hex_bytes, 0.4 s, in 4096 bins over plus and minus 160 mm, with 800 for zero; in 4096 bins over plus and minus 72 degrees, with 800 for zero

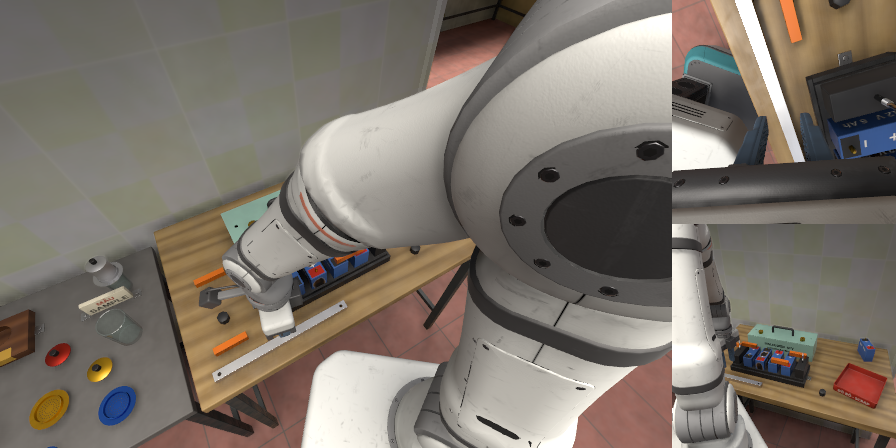R -102 573 211, 0 100 0, -31 0 95, 34. Base. Head 8 53. Camera 1410, 0 79 61, 100 0 0

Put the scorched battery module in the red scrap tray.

639AC35267FA807C359AA800800800800800
